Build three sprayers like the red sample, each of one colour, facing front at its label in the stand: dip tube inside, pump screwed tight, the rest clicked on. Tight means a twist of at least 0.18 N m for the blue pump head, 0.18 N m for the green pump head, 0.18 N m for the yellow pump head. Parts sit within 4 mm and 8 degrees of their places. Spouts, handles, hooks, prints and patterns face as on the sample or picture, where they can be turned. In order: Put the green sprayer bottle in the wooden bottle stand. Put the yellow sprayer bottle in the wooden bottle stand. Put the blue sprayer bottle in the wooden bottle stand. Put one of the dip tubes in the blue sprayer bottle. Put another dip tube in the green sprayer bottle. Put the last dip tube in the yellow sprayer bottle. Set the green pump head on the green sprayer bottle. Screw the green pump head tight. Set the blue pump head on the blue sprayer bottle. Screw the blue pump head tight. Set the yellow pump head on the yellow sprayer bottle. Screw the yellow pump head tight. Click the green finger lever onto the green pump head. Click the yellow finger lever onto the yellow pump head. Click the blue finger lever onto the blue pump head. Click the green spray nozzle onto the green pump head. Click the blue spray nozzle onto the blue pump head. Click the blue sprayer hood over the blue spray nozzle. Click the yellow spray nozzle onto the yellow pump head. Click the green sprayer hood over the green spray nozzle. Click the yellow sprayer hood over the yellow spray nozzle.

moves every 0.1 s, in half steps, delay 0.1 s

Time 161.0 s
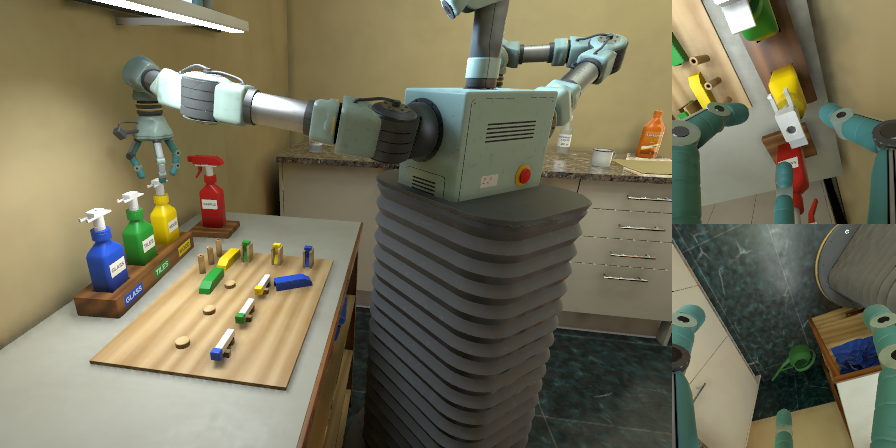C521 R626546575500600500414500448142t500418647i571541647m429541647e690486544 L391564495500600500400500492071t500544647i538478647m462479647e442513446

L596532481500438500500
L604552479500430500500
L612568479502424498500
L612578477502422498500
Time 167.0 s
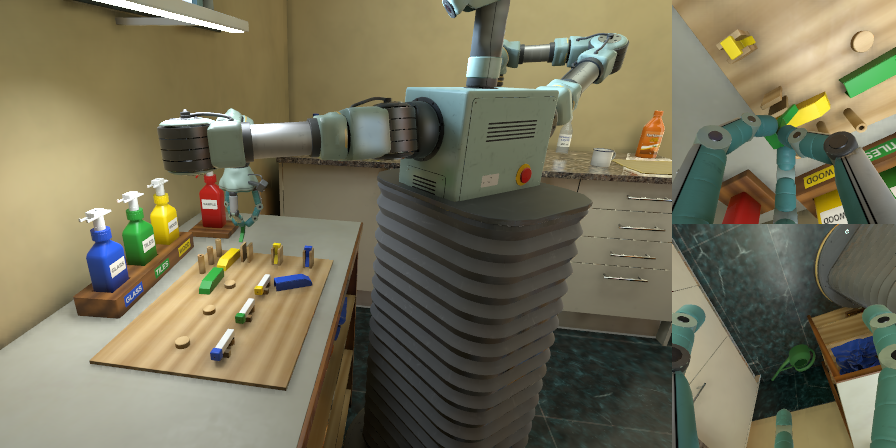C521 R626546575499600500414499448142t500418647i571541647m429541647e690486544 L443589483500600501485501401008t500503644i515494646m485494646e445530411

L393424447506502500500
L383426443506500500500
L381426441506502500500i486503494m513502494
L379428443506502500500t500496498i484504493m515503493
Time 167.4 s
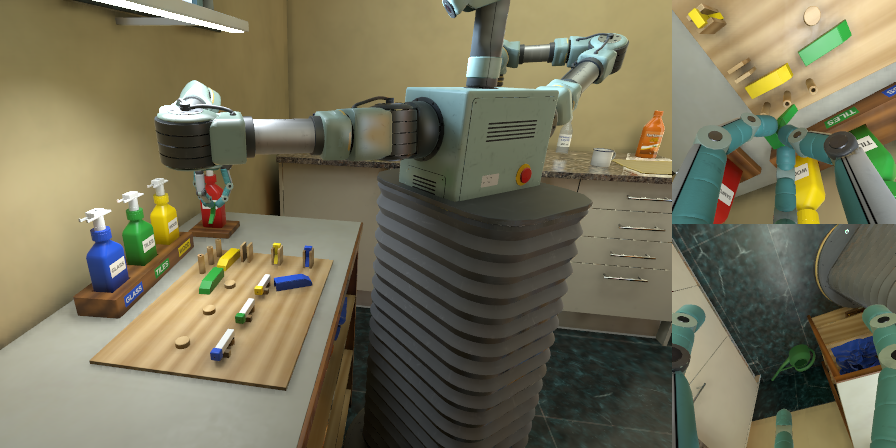C521 R626546575500600500414500448142t500418647i571541647m429541647e690486544 L423574473501600505485505401008t500503644i515493646m485493646e447526405

L379430443506502500500t500495497i483505491m517504492
L379436445i482505491m517505491
L381442447504502502500
L393452455
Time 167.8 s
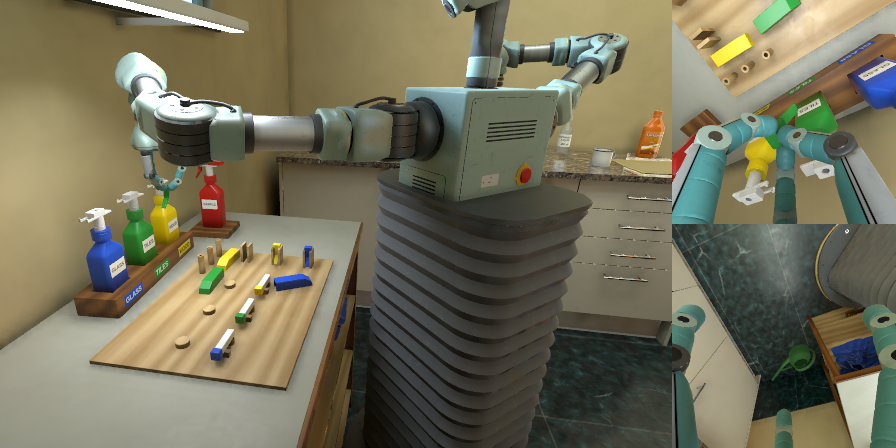C521 R626546575500600500414499448142t500418647i571541647m429541647e690486544 L403563464502600508484508402007t500502643i515493646m485493646e446525408

L416464465502500502500
L446476477500500502500i481505490
L474488488
Lt500497498i483504491m516504492
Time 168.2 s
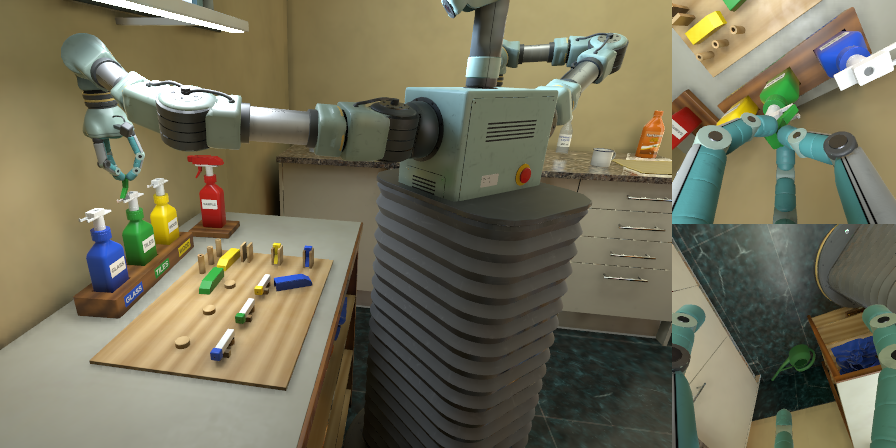C521 R626546575500600500414500448142t500418647i571541647m429541647e690486544 L386557457502599511484511402007t500502643i515493646m485493646e443520418

Lt500500501i486502494m513502494
hold
hold
Lt500499499
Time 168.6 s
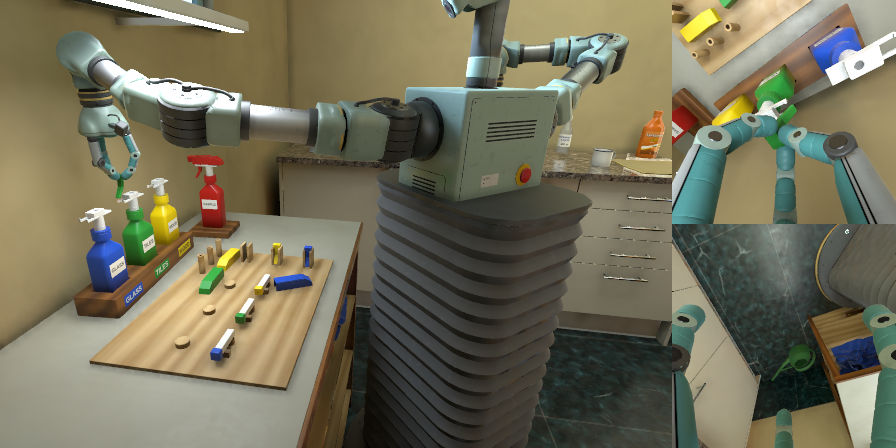C521 R626546575500600500414500448142t500418647i571541647m429541647e690486544 L385556457502599510483510402008t500503645i515493646m485493646e443519419

hold
L504496500
Lm514502494
hold
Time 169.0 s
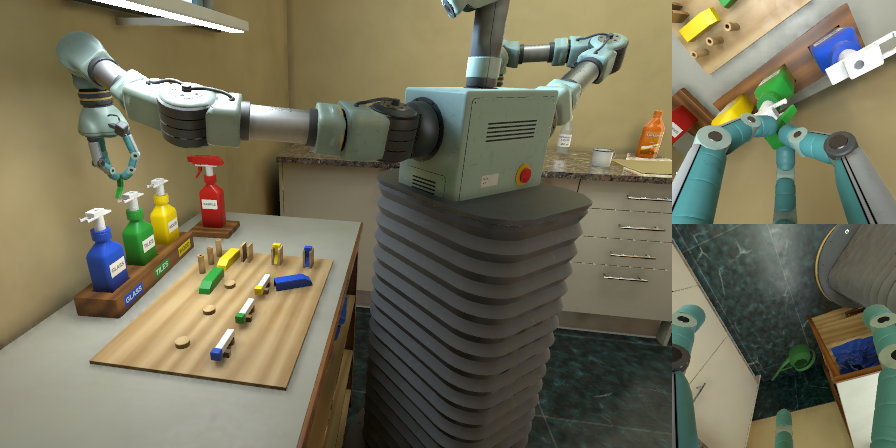C521 R626546575500600500414500448142t500418647i571541647m429541647e690486544 L385556457501599510484510402008t500503644i515493646m485493646e443519419

hold
L502498498506500498500
L502500496512500496500
L502508496510500496500
L502514498i485502493
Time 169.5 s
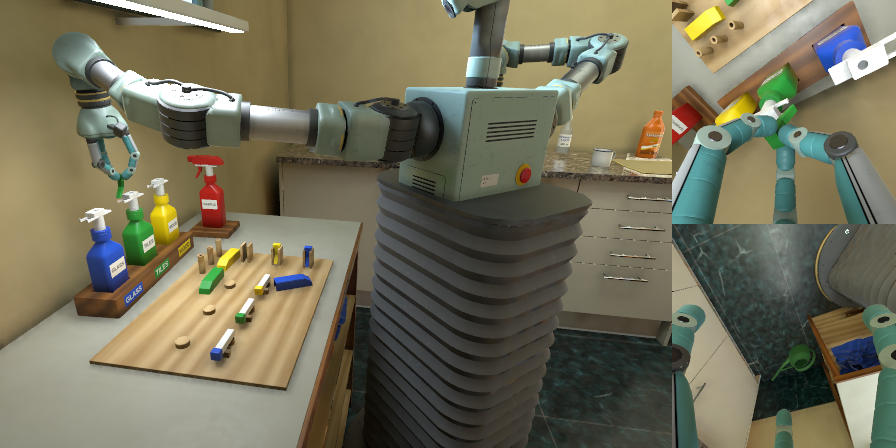C521 R626546575500600500414500448142t500418647i571541647m429541647e690486544 L385557457503599514484515402008t500503644i515493646m485493646e443520419

L502520500t500500499
L502522500
Lt500499500
L504504498t500500501
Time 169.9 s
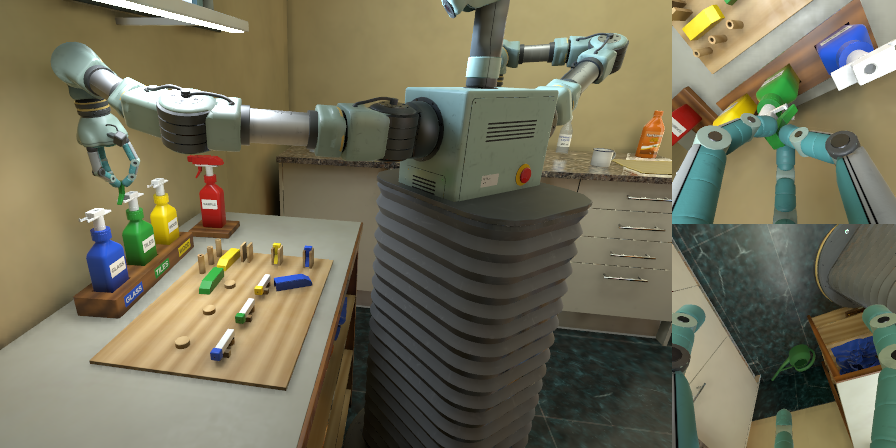C521 R626546575500600500414500448142t500418647i571541647m429541647e690486544 L384561457504599515484515403009t500504644i515493646m485493646e443522418

Lm515502493
hold
hold
L502518500500500498500t500499499
L500538502
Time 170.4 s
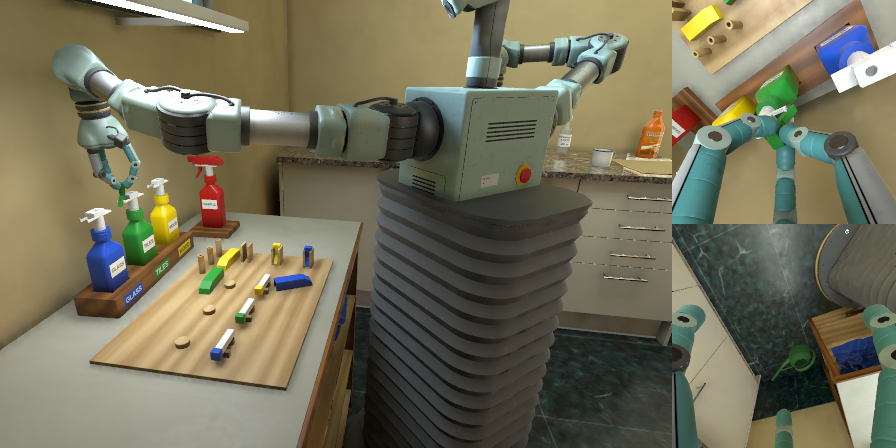C521 R626546575500600500414500448142t500418647i571541647m429541647e690486544 L384562456504599515484516403009t500504645i515493646m485493646e443522417

L500542502500498498500
L502528500
L504512498
Li484502493
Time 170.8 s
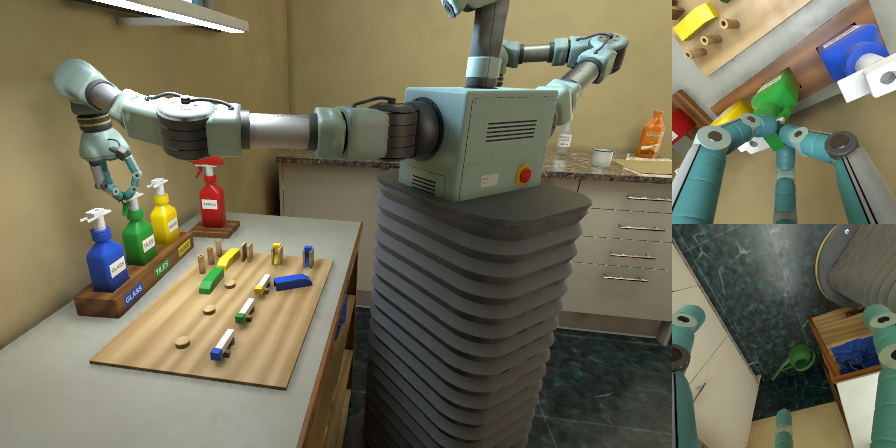C521 R626546575500600500414500448142t500418647i571541647m429541647e690486544 L384568457505599515485516402009t500504644i515493646m485493645e443525417

Lt500497499i482503492m516503493
Lt500496498i481504491m518503492
Lt500496498
Lt500498499i490502496m509502496
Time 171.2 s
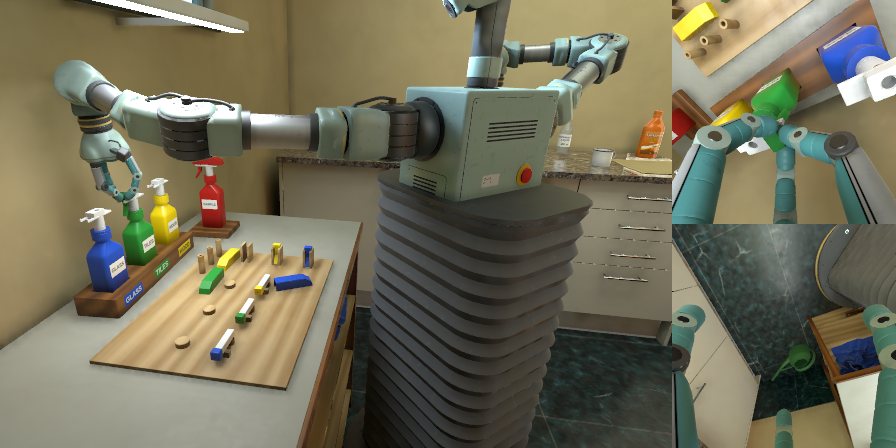C521 R626546575500600500414499448142t500418647i571541647m429541647e690486544 L384568457505599516485516402008t500503644i515493645m485493645e443525417

L502500500t500501500i500500501m500501500
L502494500494500500500t500502500i501499500m499499500
L502486502488500502500t500503500i502498500m498498500
L504476504480500506500t500504500i503498499m497497500
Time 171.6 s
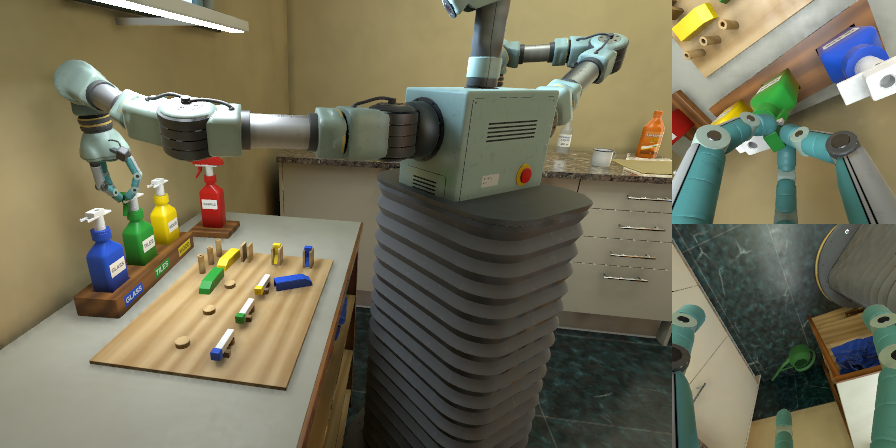C521 R626546575500600500414500448142t500418647i571541647m429541647e690486544 L384568457505599514485514402011t500505644i517493646m483493645e443525417

L506468504478500508500t500513501i507495500m493495500e498476518
L508470504480500508500t500514502i506495501m494495501
Lt500512502i502497501m497497501
Li498500501m502499501
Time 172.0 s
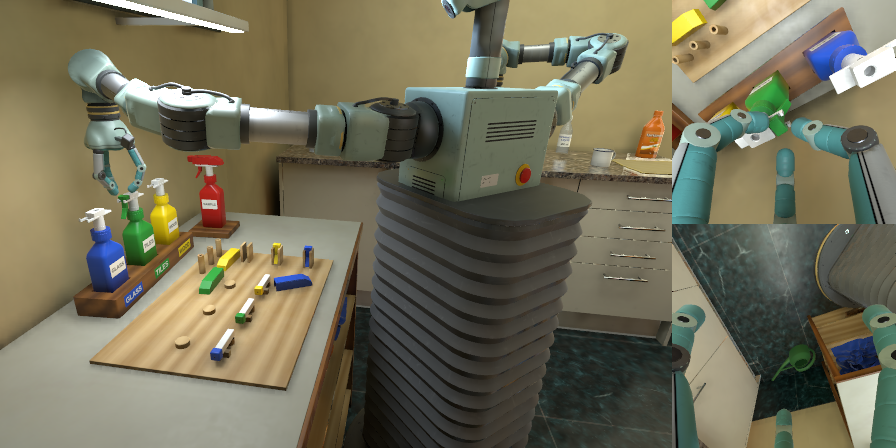C521 R626546575500600500414500448142t500418647i571541647m429541647e690486544 L385563457500600500485500401032t500520646i523488646m477488646e443521420

L502496498m503501500
Lt500501500m503501500
Lt500496500i496502500m503501500
L502498500t500495500i495502500m504502500
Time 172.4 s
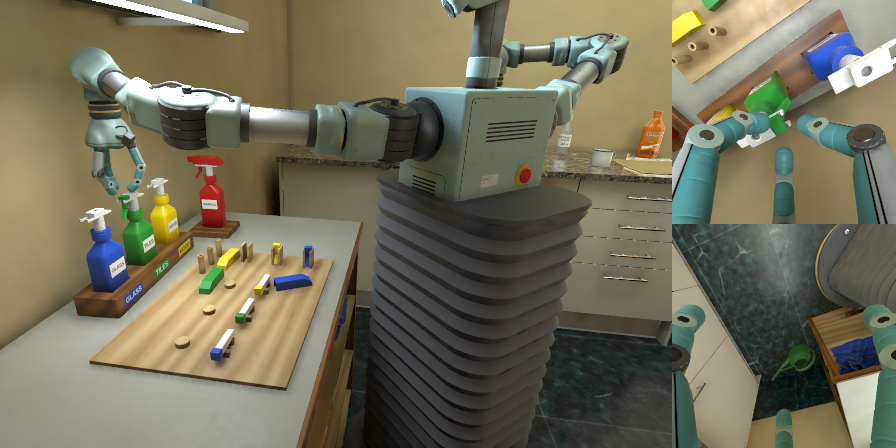C521 R626546575500600500414500448142t500418647i571541647m429541647e690486544 L385563457500600500485500401028t500521647i520489647m480489646e443521420

L504500502t500495500i495502500
Lt500495500i495503500m504502500
L504500502t500495500i495503499m504502500
L504500500t500495500i495503499m504502500
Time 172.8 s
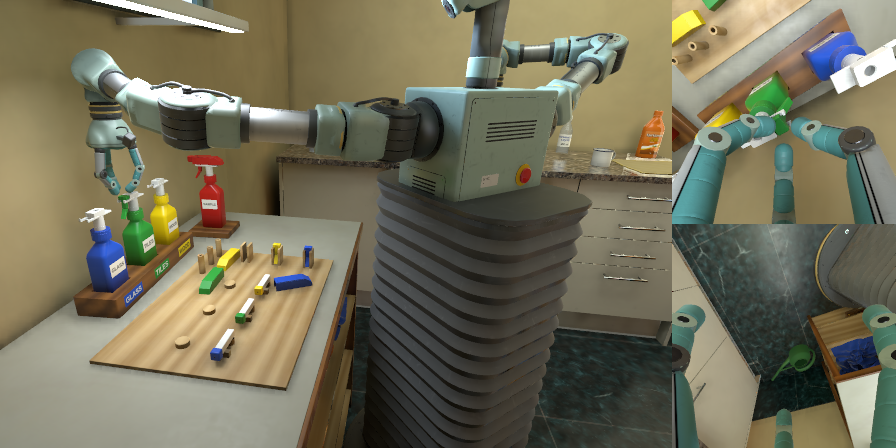C521 R626546575500600500414500448142t500418647i571541647m429541647e690486544 L385564458500600500485500401018t500515647i514492647m484491646e443521420

L504500500t500495500i495503500m504502500
L504500500t500495500i496502500m504503500
L504502502t500495500i496502500m504503500
L502506502500502500500t500495500i495503500m504503500
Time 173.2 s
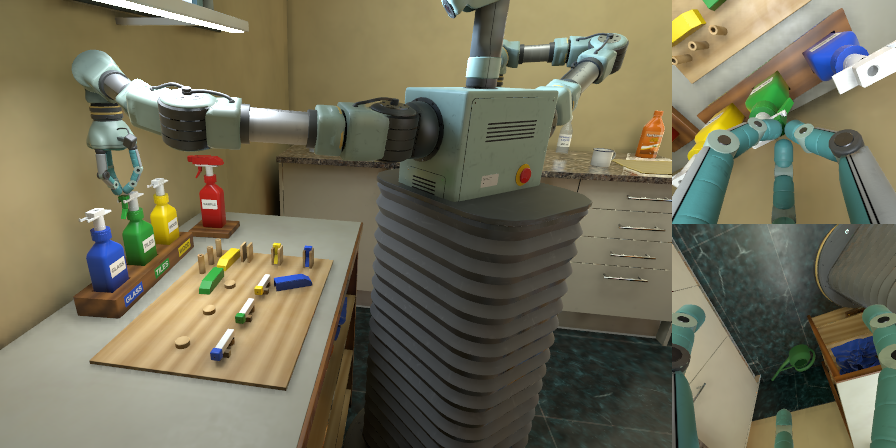C521 R626546575500600500414500448142t500418647i571541647m429541647e690486544 L385564458500600500485500401006t500509647i509495647m489493647e443521420

L502512500t500496500m504502500
L502514500i496503500m504502500
L502516498500502500500m505503500
L502524498t500496498i497501498m502501499
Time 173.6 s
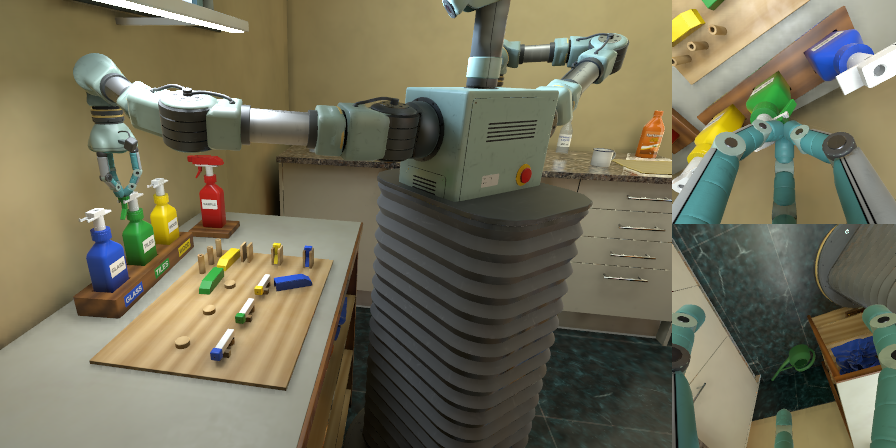C521 R626546575499600500414499448142t500418647i571541647m429541647e690486544 L385566458500600501484501401000t500507648i507497647m492496647e442522420

L500528496t500493497i494503497m506502497
L498530496
L496524494t500490495i490504495m509503495
L496506496t500488493i488506493m512505493
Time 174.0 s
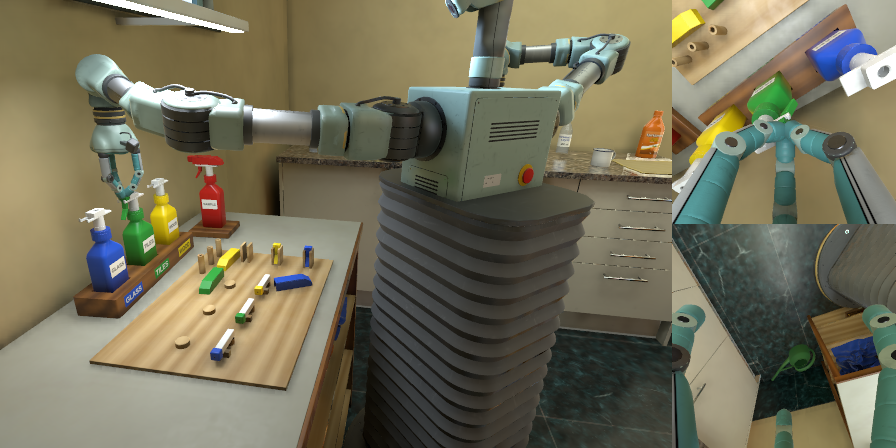C521 R627546575499600500414499448142t500418647i571541647m429541647e690486544 L386566459499600501483501401000t500507648i506498646m493497646e442523420

L496490496498498498500t500488494m512505494
L498486496
L502488496500498500500m511506494
L506490496
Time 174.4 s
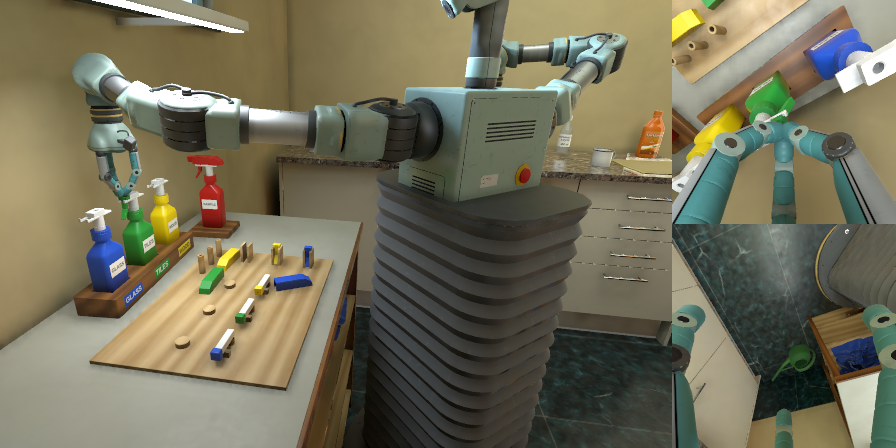C521 R625546575500600500414500448142t500418647i571541647m429541647e690486544 L384565458500600500484500401000t500506647i505496647m493496646e442522420

hold
hold
hold
L518480506500522500500
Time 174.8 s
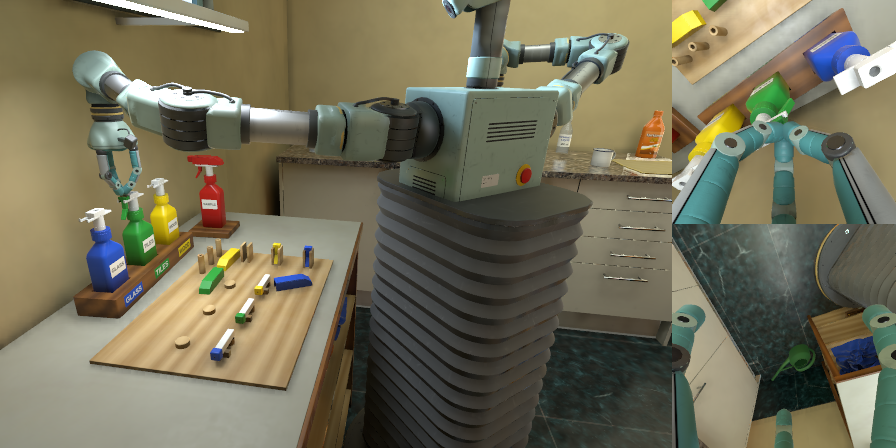C521 R626546575499600500414499448142t500418647i571541647m429541647e690486544 L385565458500600500484500401000t500506647i505496647m493496646e443522420

L536466510500548500500t500497497i495504496m504503496
L556478513500576500500t500511499i508495499m492495499
L568502515500592500500t500521499i517490500m484490500
L574524517500602500500t500519500i517490501
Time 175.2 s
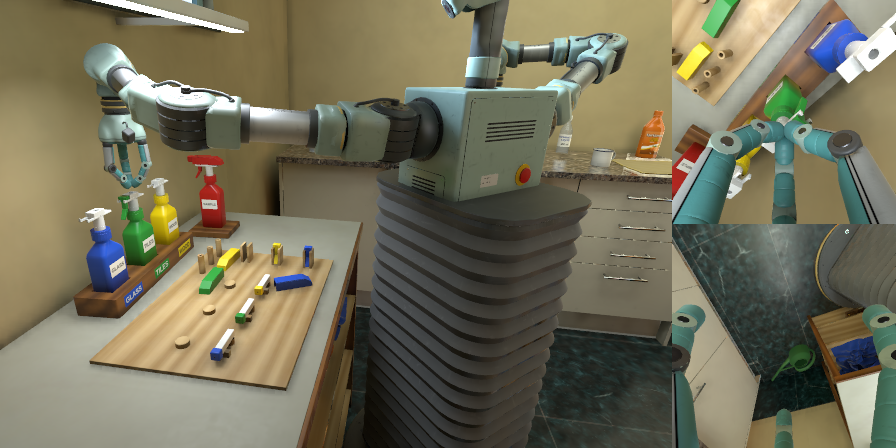C521 R626546575500600500414500448142t500418647i571541647m429541647e690486544 L393562460500600500445500417014t500516646i512493646m487492645e444521415

L572530519500604500500
L572532519500604500500t500503500i505498500
L572532519500604498500
L574532519500604498500
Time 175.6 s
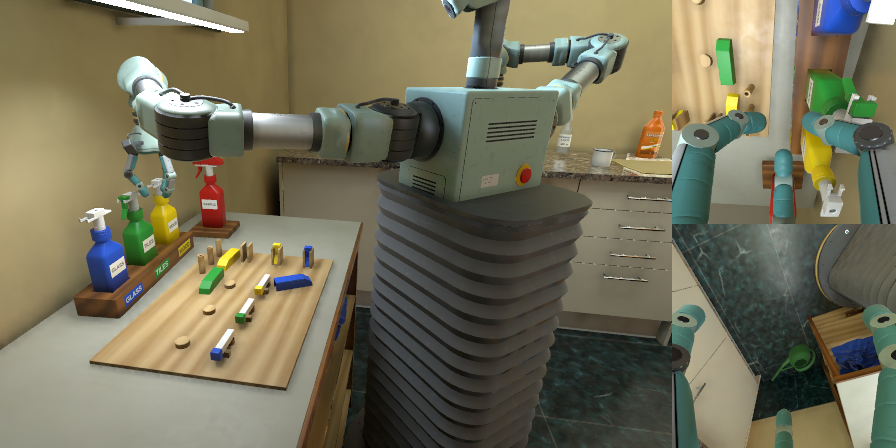C521 R626546575500600500414500448142t500418647i571541647m429541647e690486544 L407568464500600500405500470037t500527647i523487646m477486646e446524407

L574534519502604498500
L574534517502604500500
L572534517502604500500
L572532517500604500500
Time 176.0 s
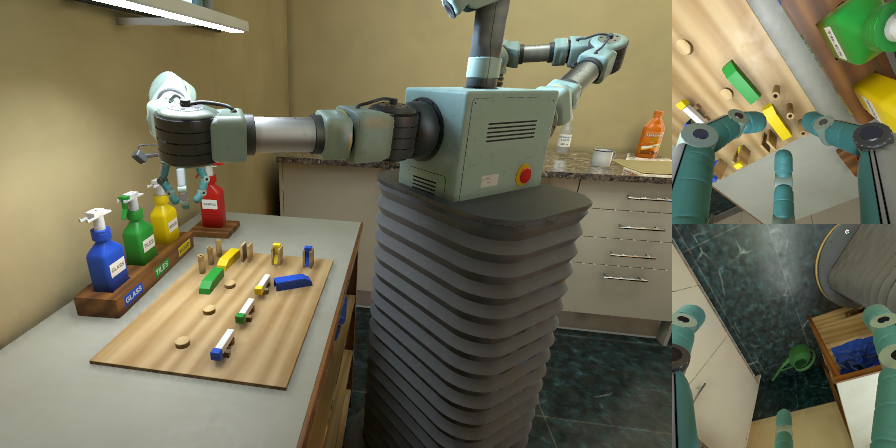C521 R626546575500600500414500448142t500418647i571541647m429541647e690486544 L420575468500600500407500538038t500527647i523487646m477486646e448526403

L570532519500602500500
L572534519500604500500
L572534519500604500500
L572534517500604500500
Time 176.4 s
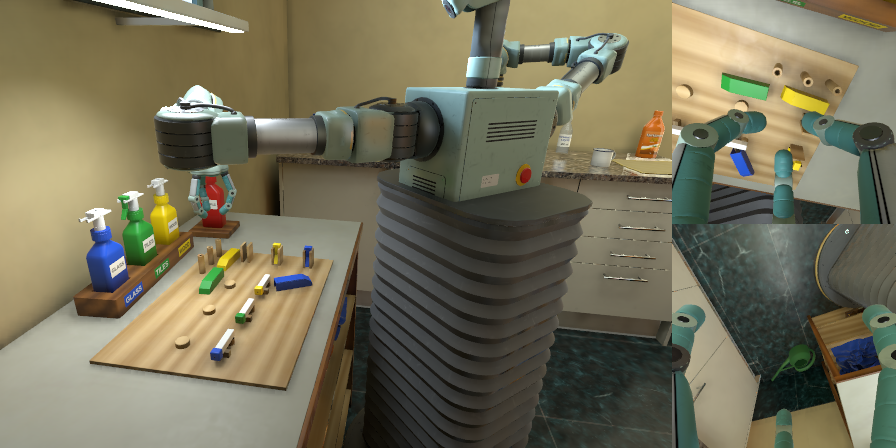C521 R626546575500600500414500448142t500418647i571541647m429541647e690486544 L432581471500600500445500583038t500527647i523487646m477486646e448527403

L572532519500604498500
L572532519500604498500
L572532519502604498500
Re498498502 L572534517502602500500e492500522
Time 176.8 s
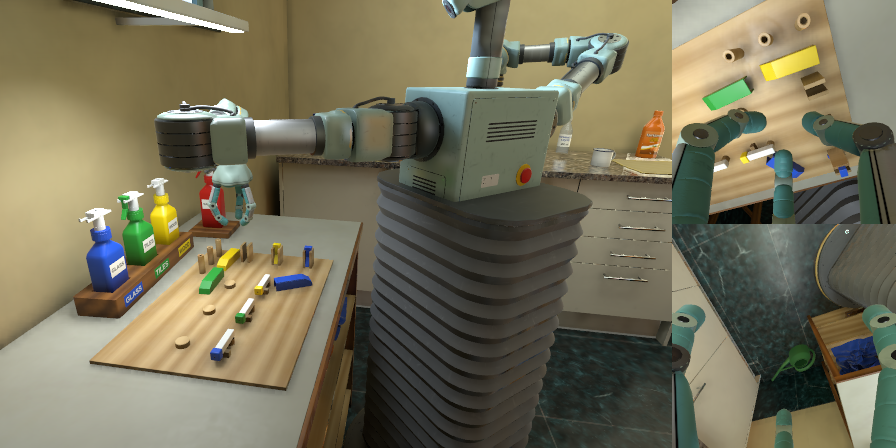C521 R626546575500600500414500448142t500418647i571541647m429541647e690486544 L445588475500600500510500600038t500527647i523487646m477486646e447528405

L572534517502602500500
L572532517500604500500
L570532517500602500500
L562530515500590500500
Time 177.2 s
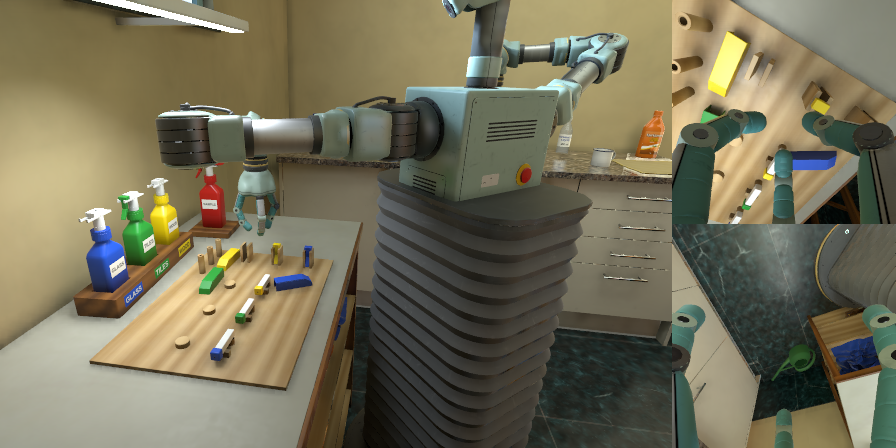C521 R626546575500600500414500448142t500418647i571541647m429541647e690486544 L459595479500600500570500571038t500527647i523487646m477486646e445528409

L548522513500570500500
L530512506500542500500
hold
hold
